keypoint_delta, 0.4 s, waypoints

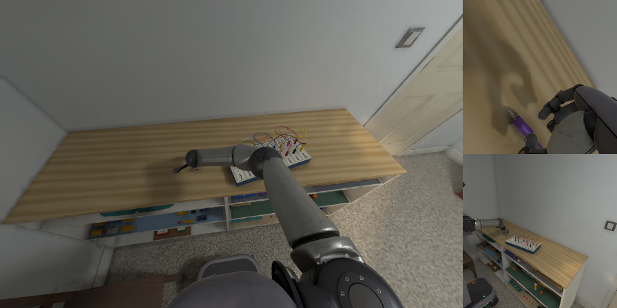R -181 655 440, 0 100 0, -30 0 96, 13, tips 14 21 91, 14 57 92, 5 36 62, -8 34 56. Base. Head -8 52. Camera 673, 0 79 61, 100 0 0

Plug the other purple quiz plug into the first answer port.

R499516500502500495499500504t500500500i500500500m500500500r500500500 B500500500
